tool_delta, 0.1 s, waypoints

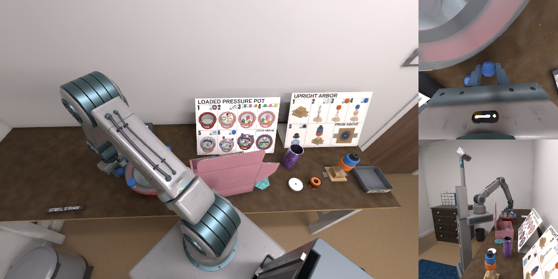R -417 766 434, -3 100 1, -44 -1 -90, 31. Base. Head -47 50. Camera 820, 1 77 64, 100 -1 0

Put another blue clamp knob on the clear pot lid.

R518488407514463446469 B500500500 E498500
